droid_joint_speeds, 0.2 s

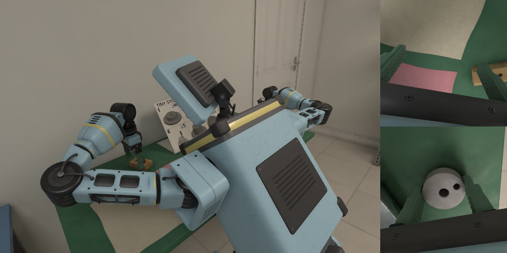R joints 138 103 -91 100 89 -101 -4, 345 -629 822, 0 0 -100, 1 -100 0, 57. L joints 149 61 -83 121 114 -106 -26, 412 273 950, 0 0 -100, 100 -3 0, 110. Torso joints 247. Base. Camera -320 546 1395, 72 -57 -40, -65 -76 -9

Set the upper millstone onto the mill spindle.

[0.06, -0.21, 0.38, -0.16, 0.06, -0.44, 0.05, 0.57, 0.00, 0.00, 0.00, -0.01, 0.00, 0.00, 0.00, 0.00, 0.000, 0.000, 0.000, 0.00]
